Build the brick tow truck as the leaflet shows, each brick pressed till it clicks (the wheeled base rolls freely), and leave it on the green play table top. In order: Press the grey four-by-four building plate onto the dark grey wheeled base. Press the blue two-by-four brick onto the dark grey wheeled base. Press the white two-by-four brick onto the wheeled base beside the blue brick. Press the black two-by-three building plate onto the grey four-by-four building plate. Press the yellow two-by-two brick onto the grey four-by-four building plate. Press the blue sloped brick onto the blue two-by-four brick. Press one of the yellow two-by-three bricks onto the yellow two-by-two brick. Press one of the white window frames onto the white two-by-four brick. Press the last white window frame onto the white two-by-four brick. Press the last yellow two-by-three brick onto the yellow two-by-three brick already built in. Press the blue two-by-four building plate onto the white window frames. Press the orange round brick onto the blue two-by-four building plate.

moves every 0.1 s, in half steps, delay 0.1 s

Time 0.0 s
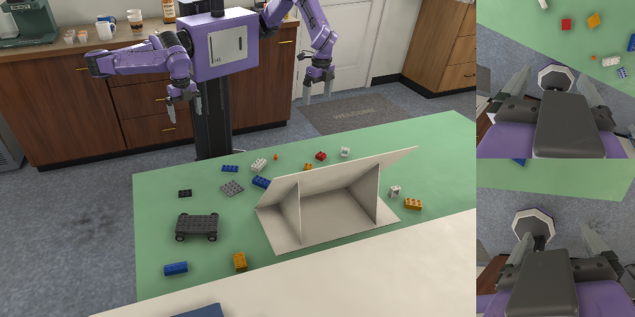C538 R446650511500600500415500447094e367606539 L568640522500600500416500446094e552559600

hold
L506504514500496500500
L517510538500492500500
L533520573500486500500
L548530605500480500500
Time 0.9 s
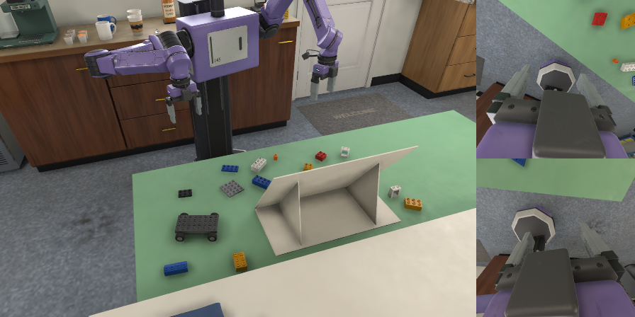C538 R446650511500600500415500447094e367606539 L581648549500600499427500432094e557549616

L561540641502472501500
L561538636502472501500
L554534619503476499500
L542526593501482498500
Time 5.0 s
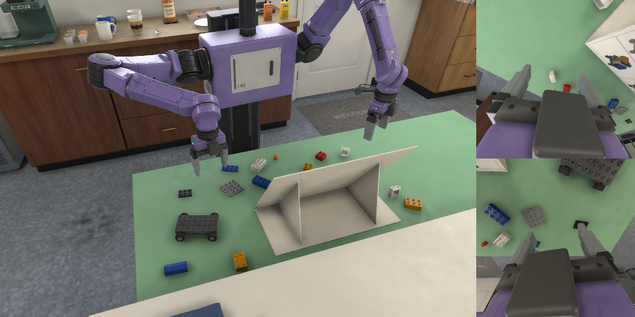C538 R478669453498600500415498448085e402588474 L615657488500600500428500431094e593545546

R561572547500482496500
R543564535500488496500
R523550521
R511536510
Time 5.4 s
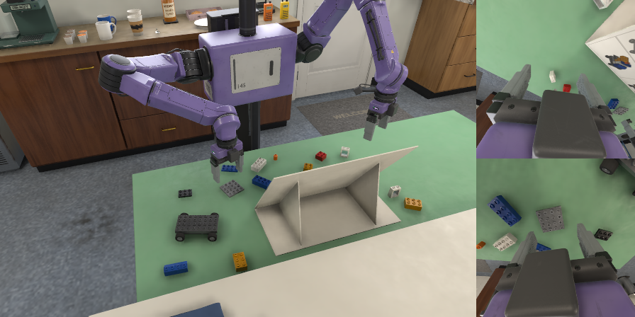C538 R487679460499600500419499441082e412588467 L615657488500600500428500431094e593545546

R504520505
R502510501
hold
hold
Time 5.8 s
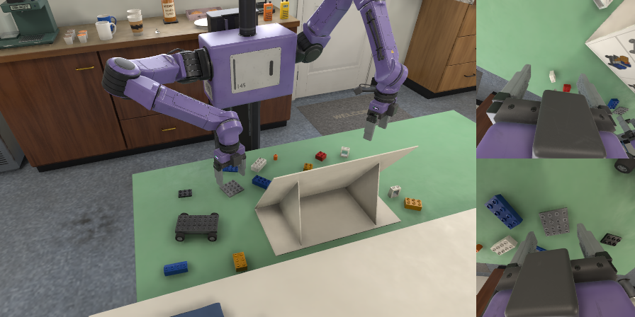C538 R487683460500600500419500441082e413589466 L615657488500600500428500431094e593545546

hold
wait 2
R500518500499498502500e508512493
R500538500
R500550500
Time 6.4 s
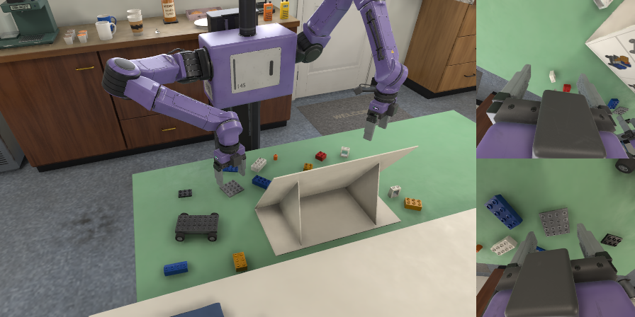C538 R487685460500600500420500441082e414591465 L615657488500600500428500431094e593545546

R500548500
R502540501
R500530500
R500518500
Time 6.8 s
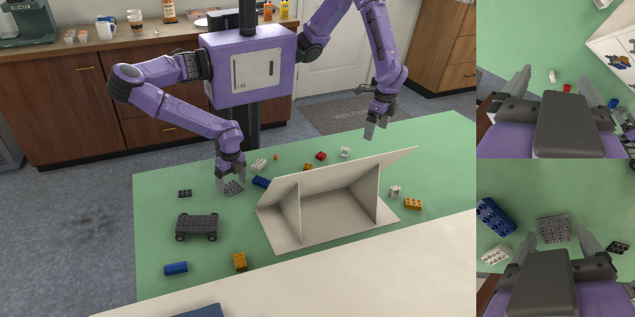C538 R488693460499600500420499440082e417593463 L615657488500600500428500431094e593545546

hold
hold
hold
R500500500500500500469
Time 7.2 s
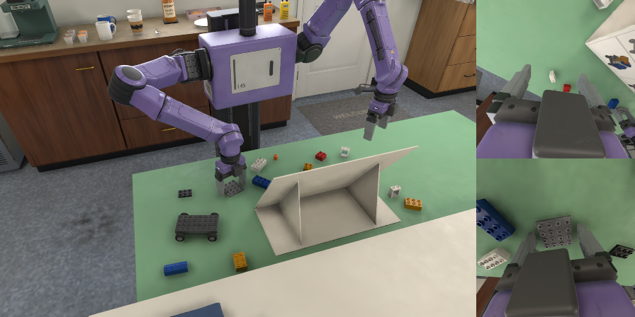C538 R487694460499600500420499440082e417594463 L615657488500600500428500431094e593545546

hold
hold
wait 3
R500472500
R499442497500498500500e476480517
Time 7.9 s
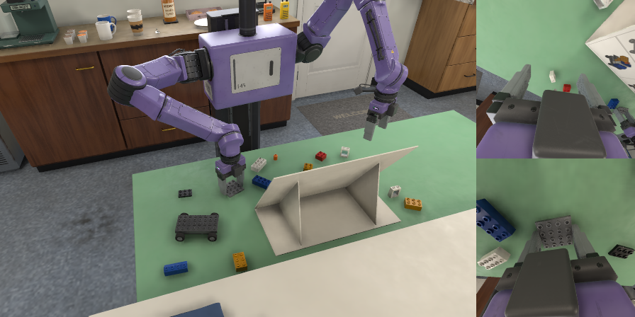C538 R487694460499600500420499440063e417593463 L615657488500600500428500431094e593545546

R491410478500486500500e456474529
R480400452500472500500
R468420414500450500500
R456450383502434501500
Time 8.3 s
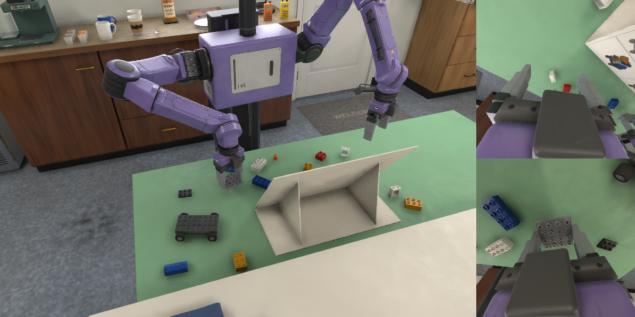C538 R486680455500600499426500433063e409590468 L615657488500600500428500431094e594545546

R449474366502424501500
R448486364500424500500e487524503
R451488372500428500500e497522496
R455492385497434501500
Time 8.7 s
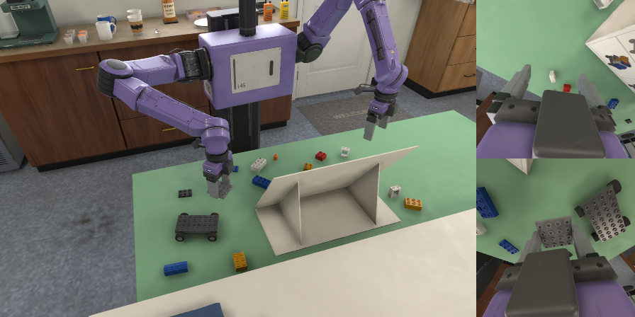C538 R477675434500600501461501408063e407593469 L615657488500600500428500431094e594545546

R462502402497444501500
R469516419497454501500
R479532444497468501500
R489542468498482499500
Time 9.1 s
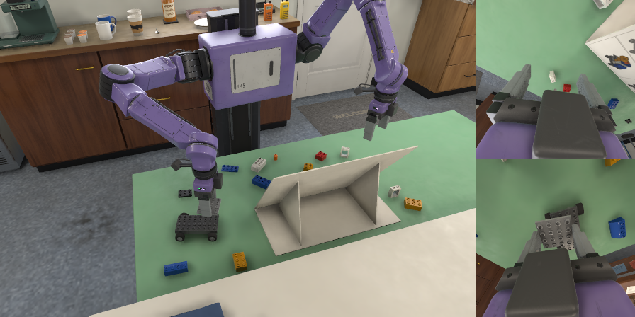C538 R471676417500600500494500400063e409595467 L615657488500600500428500431094e593545546

R496538487
R499530497
R500516500
hold
